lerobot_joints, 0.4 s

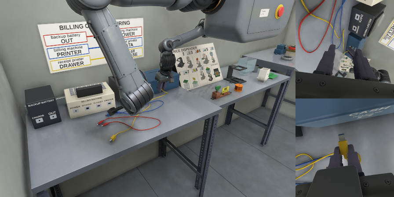R joints 61 -6 -101 75 -72 -43 169, 400 101 66, 30 0 -95, -1 -100 0, 16. L joints -8 95 -97 118 63 17 -27, 177 406 160, 74 -43 -51, 53 -8 84, 40. Torso joints 588. Base. Camera -463 738 560, 75 -47 -46, -53 -85 -1
{"right_j1.pos": 61.1, "right_j2.pos": -6.1, "right_j3.pos": -100.5, "right_j4.pos": 75.1, "right_j5.pos": -71.6, "right_j6.pos": -42.9, "right_j7.pos": 168.8, "right_grip.pos": 17, "left_j1.pos": -8.1, "left_j2.pos": 95.4, "left_j3.pos": -97.4, "left_j4.pos": 117.6, "left_j5.pos": 62.6, "left_j6.pos": 17.4, "left_j7.pos": -27.1, "left_grip.pos": 42, "t1.pos": 587.6, "forward.pos": 0.0, "left.pos": 0.0, "turn_left.pos": 0.0}

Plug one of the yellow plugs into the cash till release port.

{"right_j1.pos": 57.1, "right_j2.pos": 2.4, "right_j3.pos": -96.5, "right_j4.pos": 79.1, "right_j5.pos": -68.6, "right_j6.pos": -47.2, "right_j7.pos": 160.8, "right_grip.pos": 0, "left_j1.pos": -8.0, "left_j2.pos": 95.5, "left_j3.pos": -97.4, "left_j4.pos": 117.6, "left_j5.pos": 62.6, "left_j6.pos": 17.4, "left_j7.pos": -27.1, "left_grip.pos": 42, "t1.pos": 587.3, "forward.pos": 0.2, "left.pos": 0.0, "turn_left.pos": 0.0}
